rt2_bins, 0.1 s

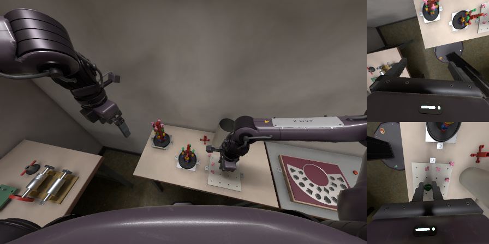R 340 -194 149, 1 2 -100, 100 -9 1, 21. L 394 240 404, 0 0 -100, -50 -87 0, 110. Base. Camera 131 -2 756, 62 -1 -78, -2 -100 0

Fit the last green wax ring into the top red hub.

0 128 143 131 129 128 154 207 128 128 128 128 128 128 0 128 128 128
